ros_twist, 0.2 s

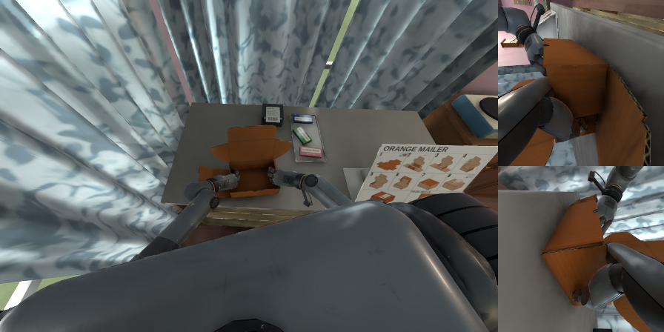R 403 -214 812, 67 2 -74, 21 95 22, 5, tips 14 34 123, 24 54 123, 6 58 124, -14 61 122. L 451 -13 813, 74 -19 -64, 25 97 0, 0, tips 14 -40 122, 24 -53 125, 6 -53 123, -13 -52 120. Base. Head -14 62. Camera 105 -15 1528, 46 -11 -88, -24 -97 0

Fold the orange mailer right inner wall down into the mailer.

right_twist: {linear: {x: -0.021, y: 0.010, z: 0.042}, angular: {x: -0.33, y: 0.34, z: 0.02}}
right_gripper: {position: 0.000}
right_thumb: {thumb_x: -0.001, thumb_y: -0.017, thumb_z: 0.004}
right_index: {index_x: 0.000, index_y: 0.012, index_z: 0.005}
right_middle: {middle_x: 0.000, middle_y: 0.005, middle_z: -0.001}
right_ring: {ring_x: 0.000, ring_y: 0.000, ring_z: 0.000}
left_twist: {linear: {x: 0.000, y: 0.000, z: 0.000}, angular: {x: 0.00, y: 0.00, z: 0.00}}
left_gripper: {position: 0.000}
left_thumb: {thumb_x: 0.000, thumb_y: 0.000, thumb_z: 0.000}
left_index: {index_x: 0.000, index_y: 0.000, index_z: 0.000}
left_middle: {middle_x: 0.000, middle_y: 0.000, middle_z: 0.000}
left_ring: {ring_x: 0.000, ring_y: 0.000, ring_z: 0.000}
cmd_vel: {linear: {x: 0.000, y: 0.000}, angular: {z: 0.01}}
head: {pan: 0.00, tilt: 0.00}
